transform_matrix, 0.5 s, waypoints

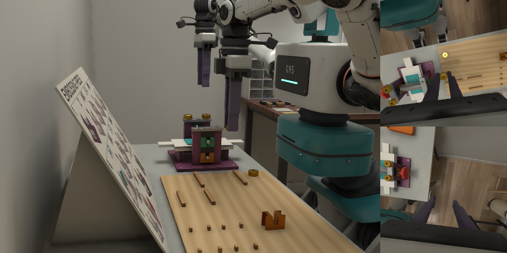R 314 -327 991, 0 1 -100, 1 -100 -1, 60. L 338 105 932, 1 0 -100, 5 100 0, 24. Base. Camera 602 976 1122, -18 -96 -21, -98 18 2
right matrix: 1.000 0.009 -0.004 0.314 0.009 -1.000 0.006 -0.327 -0.004 -0.006 -1.000 0.991; gripper: 0.060
left matrix: -0.999 0.046 0.006 0.338 0.046 0.999 -0.001 0.105 -0.007 -0.001 -1.000 0.932; gripper: 0.024
base: 0.000 0.000 0.000

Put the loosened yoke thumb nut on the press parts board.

right matrix: 1.000 0.009 -0.004 0.314 0.009 -1.000 0.004 -0.326 -0.004 -0.004 -1.000 0.991
left matrix: -0.501 0.865 -0.003 0.296 0.865 0.501 0.001 0.153 0.002 -0.002 -1.000 0.875; gripper: 0.000
